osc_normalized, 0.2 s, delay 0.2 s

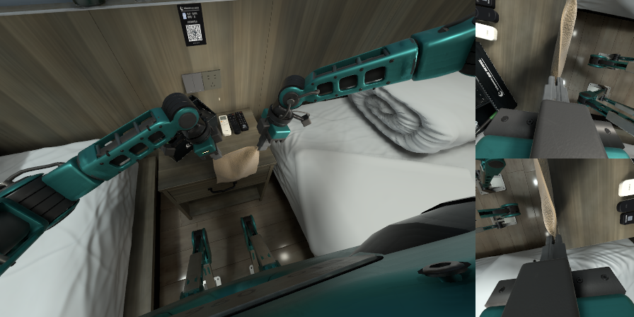R 425 -192 169, 7 21 -98, 100 0 7, 3. L 424 -33 176, 11 -28 -96, -99 -2 -11, 3. Camera 109 -19 592, 55 -15 -82, -26 -96 0

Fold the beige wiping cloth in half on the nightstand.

[0.264, 0.000, -0.080, 0.004, -0.192, -0.028, 0.89, 0.255, 0.001, -0.081, -0.005, -0.265, 0.038, 1.00]
